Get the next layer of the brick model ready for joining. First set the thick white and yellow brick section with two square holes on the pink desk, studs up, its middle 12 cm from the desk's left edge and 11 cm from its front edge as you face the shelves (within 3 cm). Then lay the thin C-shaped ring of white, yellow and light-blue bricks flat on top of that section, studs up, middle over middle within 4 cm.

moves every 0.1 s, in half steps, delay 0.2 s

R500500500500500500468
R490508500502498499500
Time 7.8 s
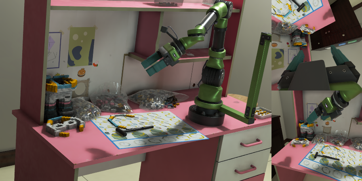C517 R523605666424564487517499401094e601548741

R474522503502494496500
R452542507504488492500
R436558509507484489500
R426564512509482488500
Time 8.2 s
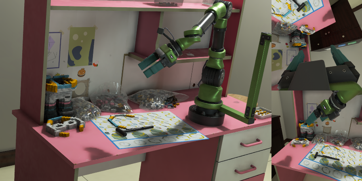C517 R519608667426565485520500402086e600548740

R423566512507480487500
R422568510507480487500
R423568509509480488500
R425566511509480488500
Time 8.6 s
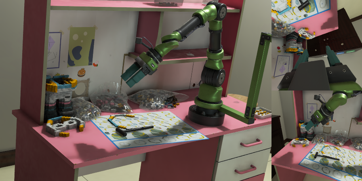C517 R503622669435573480533503406062e592550733

R423566512507480487500
R423568512507480487500e401542506
R423568512507480489500e393552522
R430562511507482489500e395558534
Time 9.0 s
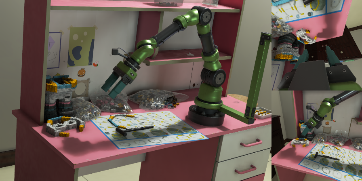C517 R487636672446580476546505411062e576556729

R439556510507484489500e397568547
R445550507505484491500e397582563
R455538507505488493500e409588569
R470528503503492495500e424592565
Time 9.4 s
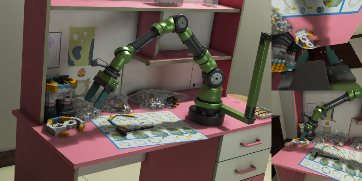C517 R473650674456586474558505419062e554568735

R477516503e437594559
R482504504e464562538
hold
R500496497498498501500
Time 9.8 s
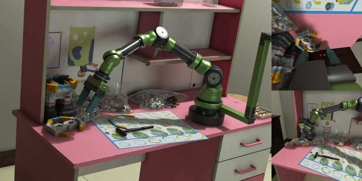C517 R466655675461588474562504421062e537588749

hold
hold
hold
hold
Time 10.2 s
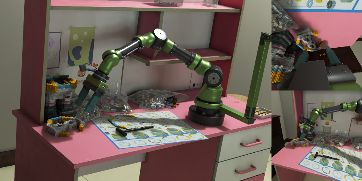C517 R466655675460588473562504422062e535591751

R502500499489526493503
R502500499476554483500
R500500500466576476500
R500500500461590472500e500500500
R500500497457598470500
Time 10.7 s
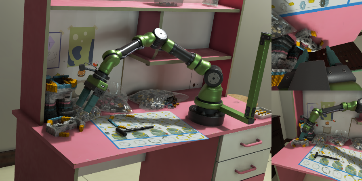C517 R466655675460588473546494412064e536590751

R500502500455600469500
R500500500455600469500
R500500500455598469500e500498500
R500500500455598469500
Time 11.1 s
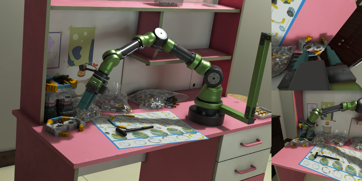C517 R466655675460588474477463410065e536590750

R498500501455600469500
R500500500455600469500e503496498
R500500500455600469500e502498499
R500500500455600469500e502496499
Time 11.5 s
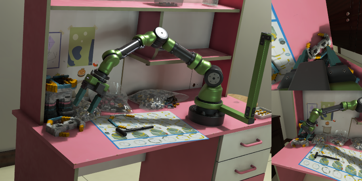C517 R466655675461588473419453465065e536589750

R498500501458594469500e502496496
R494508502470568475500e497506492
R487516503484540482500e490518490
R482522504490526485500
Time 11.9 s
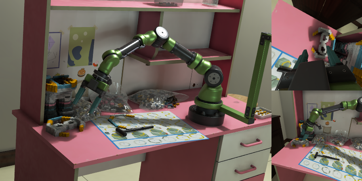C517 R466655675461588473413474542065e537588749

R482522506493524485500
R484520505493520485500
R487518503493516488500
R491510502495512494500
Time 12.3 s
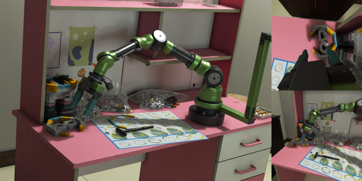C517 R462659676465590474424489564065e535593747

R496506501498506497500
hold
hold
hold
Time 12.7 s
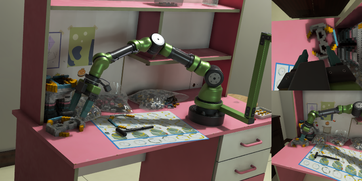C517 R460661677469591474430496571065e533596745

hold
Re509482485
Re516470475
Re518470471
Re516474472
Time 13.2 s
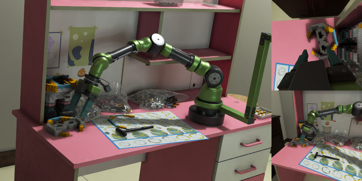C517 R460662677469591474430496571065e534595744

Re517478469
Re517480469
Re515482471
Re515486471
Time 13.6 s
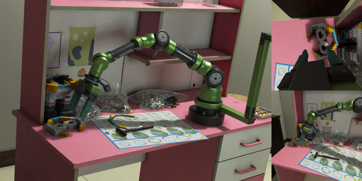C517 R460662677469591474430496571065e537589738

Re515488471
hold
hold
hold
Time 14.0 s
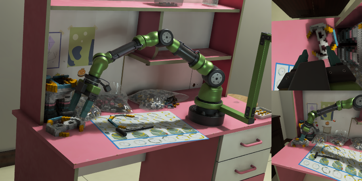C517 R460661677469591474430496571065e541585732

R487514500500502500500
R474528500499504498500
R469540499
R466542499499502498500
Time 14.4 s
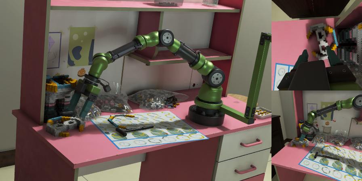C517 R459662677468591474430496571065e540586731

R473542498499502498500
R483536498
R492530499
R494526499
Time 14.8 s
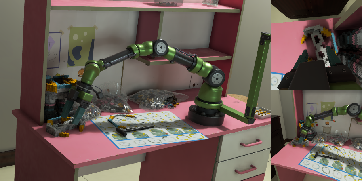C517 R453671676469591474431498573065e536597728

R497518500
R499508498
hold
hold
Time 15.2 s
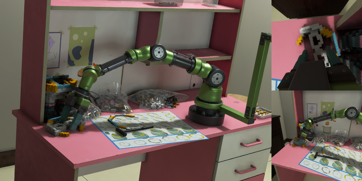C517 R451677676469591473431498573065e534602728

hold
R500500500500500500460
R500500500500500500460
R500500500500500500460
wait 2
R500500500500500500460
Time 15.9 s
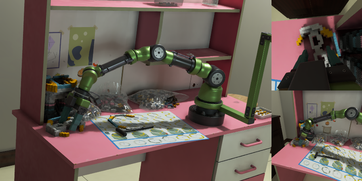C517 R451677676469591473431498573061e534602728

R502500499500500500460
hold
R505494493500498500500
R515480480500492500500
R527468463500484500500
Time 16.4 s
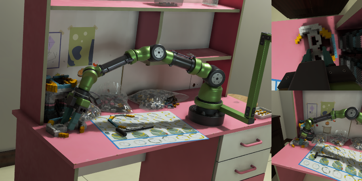C517 R452677676469591473431498573039e534602728

R537468453500476500500
R544476446500472500500
R547486440500468500500
R548494437500464500500
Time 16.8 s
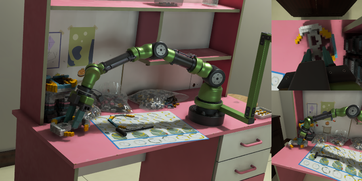C517 R457672669473591470424498565039e536598726

R549498436500464500500
R549502439500464500500
R547506440500464500500
R540512451498470501500
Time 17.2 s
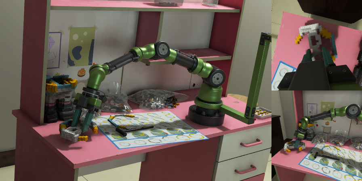C517 R467670656481592465410498544039e537598723

R533516461498476501500
R520512474500484500500
R510506487500492500500
R503502495
